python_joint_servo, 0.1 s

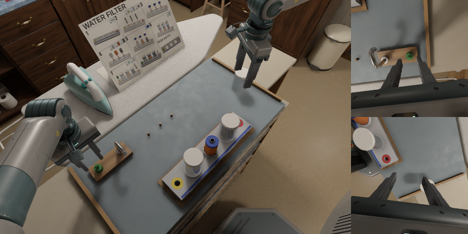R joints 112 48 -110 117 -78 80 9, 534 -245 178, 0 0 -100, 84 -55 0, 76. L joints 101 40 -112 84 -80 76 -139, 688 304 102, 0 0 -100, 0 100 0, 43. Torso joints 745. Base. Camera 304 285 738, 41 -37 -83, -70 -71 -3
right.servo_j([1.957, 0.833, -1.917, 2.039, -1.364, 1.405, 0.155])
right.gripper.move(0.076)
left.servo_j([1.769, 0.705, -1.957, 1.465, -1.392, 1.330, -2.434])
left.gripper.move(0.043)
torso.move(0.745)
base.move(0.000, 0.000, 0.000)

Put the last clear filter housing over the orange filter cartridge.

right.servo_j([1.919, 0.901, -1.907, 1.975, -1.403, 1.430, -0.521])
